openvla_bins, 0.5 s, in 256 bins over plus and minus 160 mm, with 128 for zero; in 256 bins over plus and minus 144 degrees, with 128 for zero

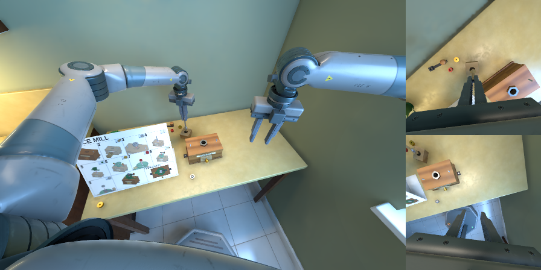R 212 15 506, 0 66 75, 98 13 -11, 44. L -111 -102 815, 0 66 76, 96 21 -19, 6. Base. Camera 712, 0 -66 -75

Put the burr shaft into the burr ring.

128 128 128 128 128 128 88 177 146 61 128 119 117 0 128 128 128
